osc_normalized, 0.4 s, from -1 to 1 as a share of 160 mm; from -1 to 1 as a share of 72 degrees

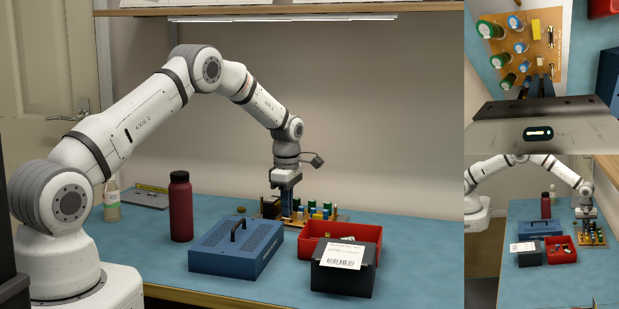R 705 -229 33, 1 0 -100, -100 10 -1, 8. Base. Camera -681 -627 546, 90 36 -24, 37 -93 -2

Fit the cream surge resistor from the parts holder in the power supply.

[0.000, 0.005, -0.065, 0.000, 0.000, 0.000, 1.00, 0.000, 0.000, 0.000]
